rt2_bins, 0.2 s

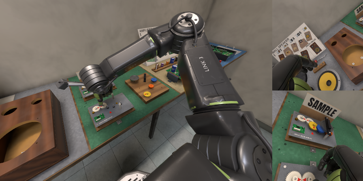R 455 -82 69, -1 8 -100, 93 -38 -4, 9, tips 18 29 106, 18 64 108, 7 43 74, -10 40 66, -22 40 59. L 249 347 353, 0 0 -100, -100 0 0, 96, tips 15 12 123, 21 -106 124, 4 -106 125, -13 -107 122, -28 -104 102. Base. Head -33 42. Camera 90 -44 434, 62 -40 -67, -54 -84 0

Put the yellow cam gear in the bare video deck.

0 128 128 129 128 128 128 230 128 128 128 128 128 128 128 128 128 128 128 128 128 128 128 128 128 128 128 128 128 0 128 128 128 128 128 128 128 128 128 128 128 128 128 128 128 128 128 128 128 128
